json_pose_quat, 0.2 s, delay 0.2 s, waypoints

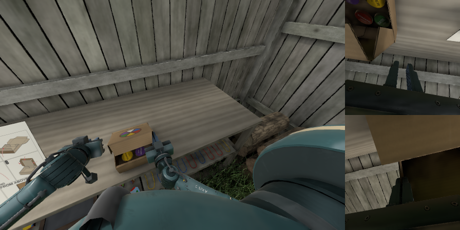R 471 -88 935, 100 1 -7, -1 100 1, 2. L 492 145 992, 82 -6 -57, 11 99 5, 18. Base. Camera 105 -32 1406, 67 -29 -69, -39 -92 0
{"right": {"position": [0.471, -0.088, 0.935], "rotation": [0.683, 0.001, 0.730, 0.005], "gripper": 0.002}, "left": {"position": [0.492, 0.145, 0.992], "rotation": [0.465, 0.059, 0.883, 0.000], "gripper": 0.018}, "base": [0.000, 0.000, 0.000]}

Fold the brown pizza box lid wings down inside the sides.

{"right": {"position": [0.472, -0.088, 0.935], "rotation": [0.684, 0.004, 0.729, 0.009], "gripper": 0.000}, "left": {"position": [0.540, 0.070, 0.989], "rotation": [0.289, 0.015, 0.951, -0.107]}}
